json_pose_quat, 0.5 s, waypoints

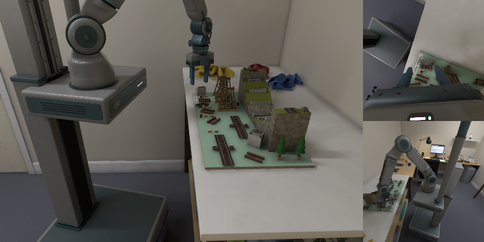R 378 297 76, -1 -1 -100, 75 66 -1, 58. Base. Camera 548 -745 440, -21 86 -47, 97 23 0
{"arm": {"position": [0.378, 0.297, 0.076], "rotation": [0.002, -0.410, -0.912, 0.004], "gripper": 0.058}, "base": [0.000, 0.000, 0.000]}

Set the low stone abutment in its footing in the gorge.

{"arm": {"position": [0.385, 0.304, 0.035], "rotation": [0.002, -0.434, -0.901, -0.002]}}
